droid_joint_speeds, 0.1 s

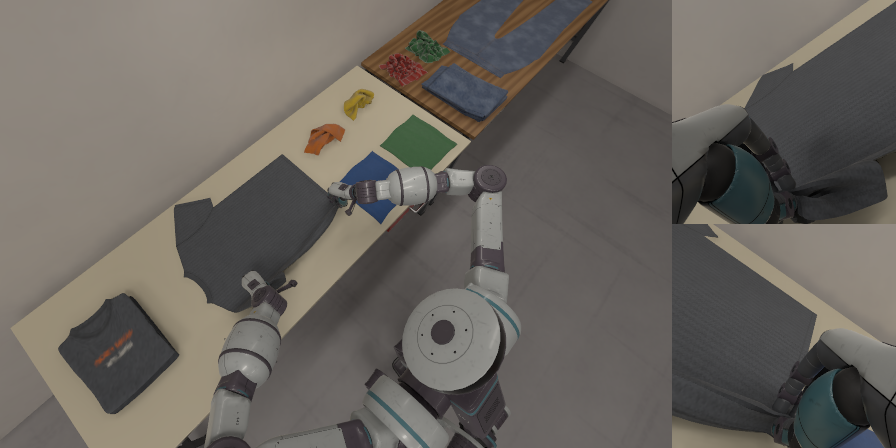R joints 129 63 -97 113 57 -62 59, 784 -283 849, 4 0 -100, 100 1 4, 1, tips 22 49 151, 29 71 153, 6 71 153. L joints -5 135 34 124 65 -47 85, 717 211 913, 3 1 -100, -100 -1 -3, 0, tips 22 -50 151, 29 -70 153, 6 -70 153. Torso joints 286. Base. Camera 310 271 2178, 28 -32 -90, -73 -69 2

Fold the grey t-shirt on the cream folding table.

[0.04, -0.03, 0.02, -0.04, 0.05, -0.02, -0.04, 1.00, 0.000, 0.000, 0.000, 0.000, 0.000, 0.000, 0.000, 0.000, 0.000, -0.11, -0.08, 0.27, -0.21, 0.23, -0.12, -0.35, 1.00, 0.000, 0.000, 0.000, 0.000, 0.000, 0.000, 0.000, 0.000, 0.000, -0.015, 0.000, 0.000, 0.00]
